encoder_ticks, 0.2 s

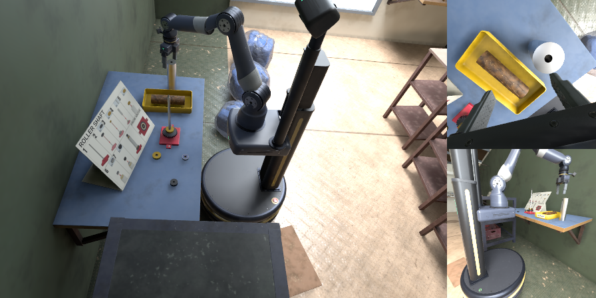R joints 34 37 69 0 72 -4, 488 -288 949, 3 -1 -100, -50 -86 0, 86. Torso joints 428. Base. Camera 402 1119 1938, -13 -63 -77, -99 7 11
2436,2464,2835,2052,2873,2002,86,428,0,0,2048

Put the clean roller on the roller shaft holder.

2479,2458,2844,2051,2821,2031,86,428,0,0,2048
